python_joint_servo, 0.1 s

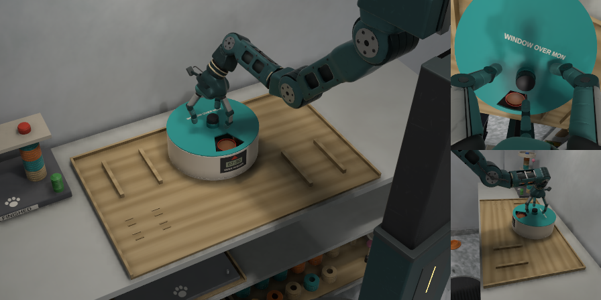R joints 3 34 60 38 -81 108, 593 41 145, 0 0 -100, -39 -92 0, 93, tips 0 -55 152, 47 27 153, -47 27 153. Torso joints 798. Base. Camera -566 960 1333, 57 -48 -67, -64 -77 0
arm.servo_j([0.051, 0.602, 1.042, 0.659, -1.406, 1.889])
arm.gripper.move(0.093)
arm.move_thumb(0.000, -0.055, 0.152)
arm.move_index(0.047, 0.027, 0.153)
arm.move_middle(-0.047, 0.027, 0.153)
torso.move(0.798)
base.move(0.000, 0.000, 0.000)

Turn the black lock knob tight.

arm.servo_j([0.051, 0.589, 1.134, 0.653, -1.469, 1.937])
arm.gripper.move(0.094)
arm.move_index(0.048, 0.028, 0.153)
arm.move_middle(-0.048, 0.028, 0.153)
